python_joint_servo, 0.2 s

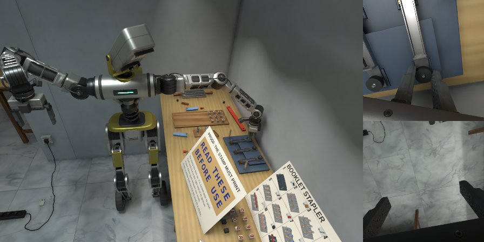R joints 3 124 20 112 130 -96 29, 317 -341 421, 0 0 -100, 0 100 0, 110. L joints 94 102 -131 54 114 -60 11, 139 732 55, 0 0 -100, -91 42 0, 25. Torso joints 463. Base. Camera 1096 109 1009, -77 14 -63, 15 99 4
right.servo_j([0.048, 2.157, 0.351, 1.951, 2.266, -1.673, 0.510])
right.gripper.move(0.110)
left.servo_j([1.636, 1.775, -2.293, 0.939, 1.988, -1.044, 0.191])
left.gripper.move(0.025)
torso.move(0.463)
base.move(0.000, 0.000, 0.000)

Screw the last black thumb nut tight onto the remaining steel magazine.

right.servo_j([0.049, 2.157, 0.350, 1.951, 2.265, -1.674, 0.510])
left.servo_j([1.646, 1.777, -2.302, 0.942, 1.985, -1.041, -0.009])
left.gripper.move(0.040)
